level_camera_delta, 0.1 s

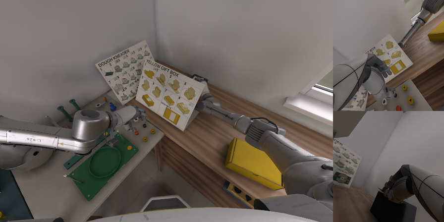R 189 618 740, -35 49 80, -3 -86 51, 0, tips 18 47 133, 26 57 136, 6 60 134, -12 62 131. L -125 512 332, 17 97 19, -63 26 -73, 40, tips 14 -22 134, 25 -78 136, 6 -79 135, -11 -79 131. Base. Camera 702, 0 78 63, 100 0 0

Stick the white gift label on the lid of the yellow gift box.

R498497497499500500500t502529485i494477489m500492496r500495498 L500500500500500500499t500499499i500500500m500500500r500500500 B500500500
